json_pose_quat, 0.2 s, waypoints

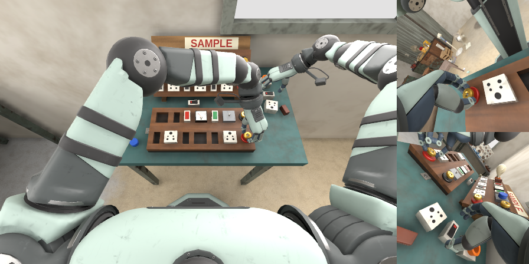R 561 -282 54, 0 1 -100, 4 100 1, 60, tips 12 3 105, 20 75 105, 5 75 105, -8 34 55. L 368 -169 55, 0 0 -100, 87 50 0, 20, tips 16 -23 104, 21 -55 105, 6 -55 105, -8 -36 47. Base. Head 0 63. Camera 119 -3 570, 45 0 -89, 0 -100 0
{"right": {"position": [0.561, -0.282, 0.054], "rotation": [0.000, -0.019, -1.000, -0.004], "gripper": 0.060, "thumb": [0.012, 0.003, 0.105], "index": [0.020, 0.075, 0.105], "middle": [0.005, 0.075, 0.105], "ring": [-0.008, 0.034, 0.055]}, "left": {"position": [0.368, -0.169, 0.055], "rotation": [0.001, -0.502, -0.865, 0.000], "gripper": 0.020, "thumb": [0.016, -0.023, 0.104], "index": [0.021, -0.055, 0.105], "middle": [0.006, -0.055, 0.105], "ring": [-0.008, -0.036, 0.047]}, "base": [0.000, 0.000, 0.000], "head": [-0.001, 1.100]}

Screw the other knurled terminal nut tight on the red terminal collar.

{"right": {"rotation": [0.000, -0.021, -1.000, -0.003], "gripper": 0.059, "middle": [0.005, 0.074, 0.105]}, "left": {"position": [0.368, -0.169, 0.058], "rotation": [0.001, -0.503, -0.864, 0.000], "thumb": [0.016, -0.024, 0.104], "index": [0.021, -0.056, 0.105], "middle": [0.006, -0.056, 0.105]}, "head": [-0.004, 1.098]}
